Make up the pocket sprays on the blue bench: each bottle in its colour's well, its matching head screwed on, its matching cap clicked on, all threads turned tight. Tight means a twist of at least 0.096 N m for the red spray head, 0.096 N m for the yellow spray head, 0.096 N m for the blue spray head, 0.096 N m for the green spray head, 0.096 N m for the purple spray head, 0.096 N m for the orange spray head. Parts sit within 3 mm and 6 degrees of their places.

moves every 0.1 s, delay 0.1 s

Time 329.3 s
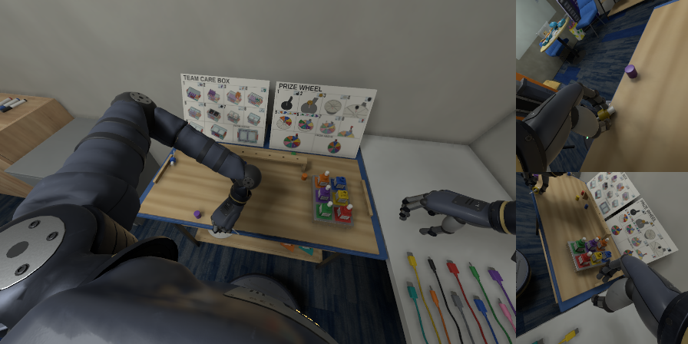C552 R601610294500600500447500585032t515523625i524570626m506571626r490540566l478539559e634549199 L471650309500600500573500568018t516470624i524437625m507436625r490460562l479460556e429561340 E523553

Ll500500498
R499500500500499500500t500506500i500495500m500495500 L500498500r500499497l500500498
R493498501502494498500t500507499i500496499m500497499 L500488500
R485495502503487495500t501518495i499491497m500492497r500500498l501500499 L501477500500499501500r499499498l500499498
R477492503504479492500t500505498i500497499m500498499r499500500l501500500 L506472502499493504500
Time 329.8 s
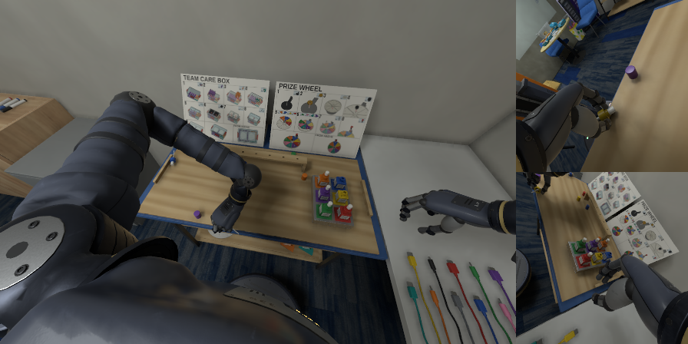C552 R600610294501600501444500583025t515527625i524566626m506567625r490540566l478539559e634549199 L471648309500600500573500568018t516470624i523437625m507436625r491459558l479460553e428560340 E523553

R472491505505473491500t501510497i499494499m500495499r500500498l500500499 L512473504497486508500
R469490506506470490500t500495502i500504501m500502501r500500501l500500501 L519477507495479512500r500499499l500499499
R468490506507468490500t500504500i500499500m500498500r500500499l500500499 L523481508493473515500e518499504
R467490505507467490500t499492502i501504501m500502501r500500502l500500501 L525483508493471516500e519500504
R466490505506468489500m500501501r500500501e498484534 L525483508493471516500e518501502
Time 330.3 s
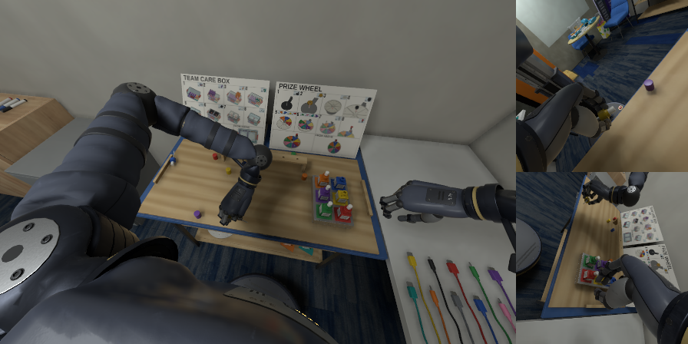C552 R586605297514598515412506547013t516535623i523563624m506564624r490540565l479539559e636544211 L478636311484598491549516586018t516470624i523437625m507436625r490458556l478458551e433557341 E523553

R466489505506468489500 L525483509494471516500e513503502
R467488506507468489500t500497501 L524483509494471516500e510502501
R467490505507467490500 L523485508493471516500e509503501
R468490504506467490500 L524484509493471516500e503506500
R469490504506468489500 L524484509494471516500e498511499
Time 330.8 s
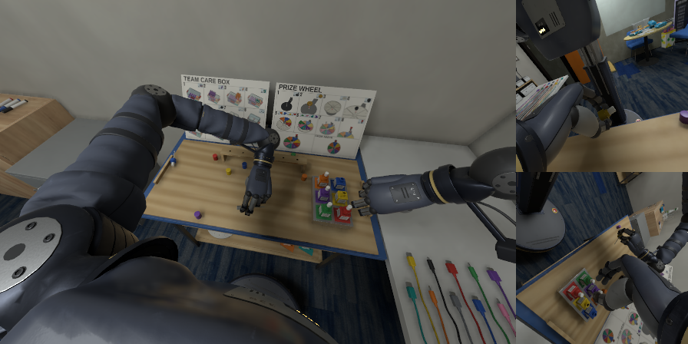C552 R569600301518591537403523491021t515529624i524565625m506565625r490540566l478539559e633536230 L491626315467588465491534594018t516470624i523437625m507436625r490458556l478458551e440558342 E523553

R468489506507468489500 L522483509494471515500e489516497
R468489506507468489500 L521484509494471515500e487521496
R468489506506468489500 L521484508493471516500e486522495
R469489505506468490500 L522484508493471516500e484519494
R470490505506468490500 L521484508494470516500e481517493
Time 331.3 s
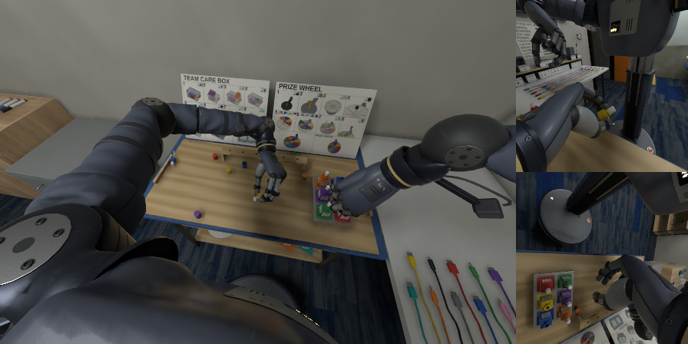C552 R552593305508583556431545443021t515529624i524565625m506565625r490540566l478539559e625527249 L503616319470572438436533569018t516470624i523437625m507436625r490458556l478458551e436566341 E523553

R470490506507468489500 L521483508494470516500t499488496m499507498r500499500e480516492
R469489507507467489500 L520483507493471516500e480512492
R469489507506468489500 L520484507493471516500e481503494
R471491507506470490500 L519484507494472515500e483492497
R478499510505478493500 L517486506495476513500
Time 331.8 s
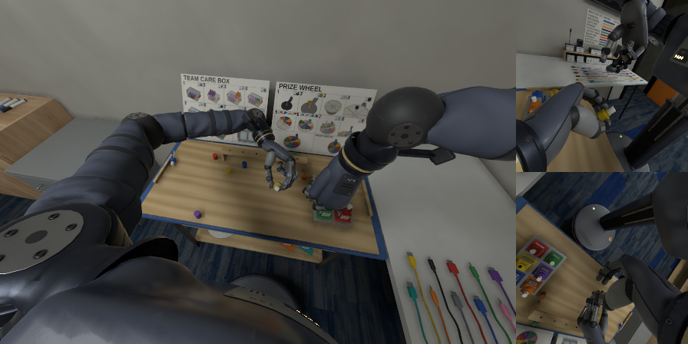C552 R534587308487576564484562423021t515529624i524565625m506565625r490540566l478539559e611520266 L515607322490557418403513522018t515470624i523437625m506435625r490457556l478458551e427572337 E523553

R485508513503487496500 L514489504496481511500
R492512512 L510492502497487507500
R496510509 L506495502498492504500
R498505505500500500500 L503498501499496502500
R499502501 L501499500500498501500
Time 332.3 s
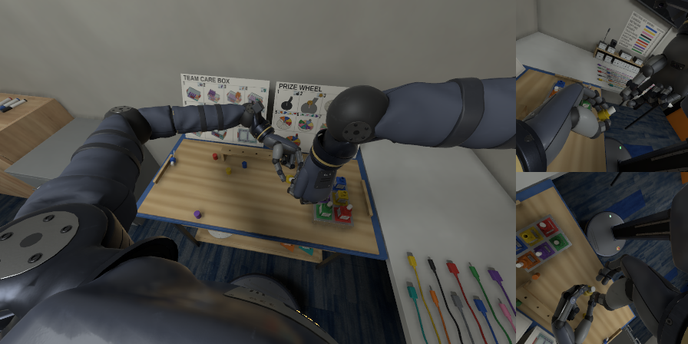C552 R526590314478574563506565425021t515529624i524565625m506565625r490540566l478539559e603521275 L522601324507550414400497491018t515469624i523437625m506435625r490457556l478458551e422567336 E523553

hold
hold
hold
R499506504502500501500
R498513507504500501500
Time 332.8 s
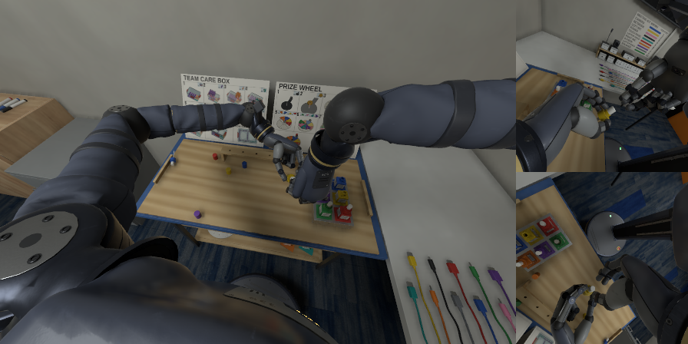C552 R526590314478574563506566425021t515529624i524565625m506565625r490540566l478539559e603521275 L523601324508551414401496489018t515469624i523437625m506435625r490457556l478458551e421567336 E523553

R497515509503500501500
R496512509502500500500
R497509508501500500500
R498506505t500505500i500497500m500496500
R499503502i500496500e497498501
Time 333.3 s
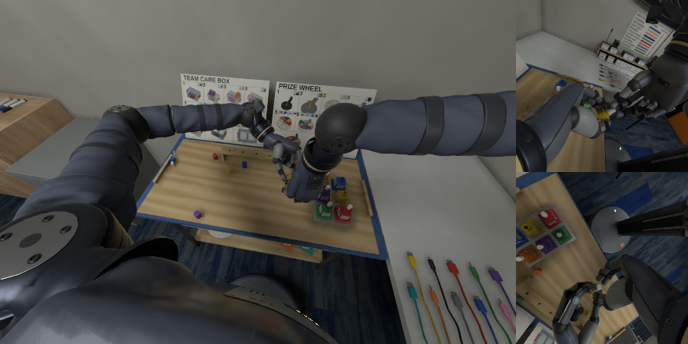C552 R524597319477571566505569428021t515529624i524565625m506565625r490540566l478539559e601525278 L523601324508551414401496489018t515469624i523437625m506435625r490457556l478458551e421567336 E523553

R500501501501499499500t500505500m500495500e496496501
Rt500505500i500496500m500495500
R500500500500500500500t500505500i500496500m500495500
Rt500505500i500496500m500495500
Rt500500499i500496501m500500499
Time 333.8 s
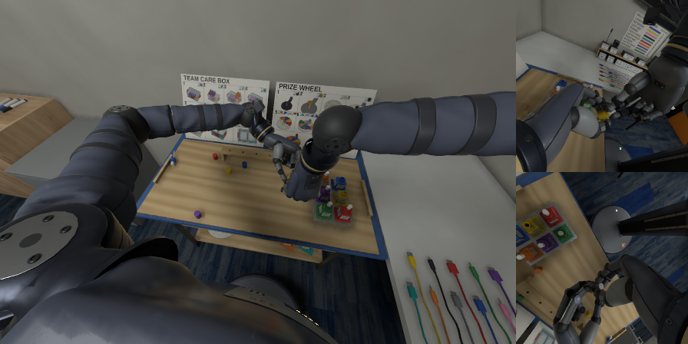C552 R524598320477571567506569428008t515535625i524559625m506558625r490540566l478539559e600524279 L523601324508551414401496489018t515469624i523437625m506435625r490457556l478458551e422567336 E523553

Ri500495500m500500499
R500500499500501501500t500505499i500499499m500497499
Rt501511498i499497498m500495499r500500499l501500499
Rt501512497r500500497l501500497 L500500499
Rt501512496i499496498m499494497
